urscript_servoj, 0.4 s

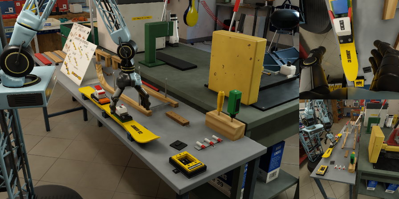R joints -10 26 -15 131 14 24 -31, 535 -32 126, 1 -2 -100, 97 25 0, 141, tips 0 -84 176, 30 81 179, 0 80 178, -30 81 179. Torso joints 555. Base. Camera 432 -1310 722, 14 91 -40, 99 -16 0
servoj([-0.1821, 0.4549, -0.2693, 2.2924, 0.2382, 0.4120, -0.5359])
rq_move(19)
set_thumb([0.000, -0.084, 0.176])
set_index([0.030, 0.081, 0.179])
set_middle([0.000, 0.080, 0.178])
set_ring([-0.030, 0.081, 0.179])
set_torso([0.555])
set_base([0.000, 0.000, 0.0000])

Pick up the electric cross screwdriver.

servoj([-0.2272, 0.5123, -0.3423, 2.0641, 0.1423, 0.5617, -0.4736])
rq_move(65)
set_thumb([0.000, -0.072, 0.176])
set_index([0.030, 0.066, 0.178])
set_middle([0.000, 0.063, 0.178])
set_ring([-0.030, 0.064, 0.178])
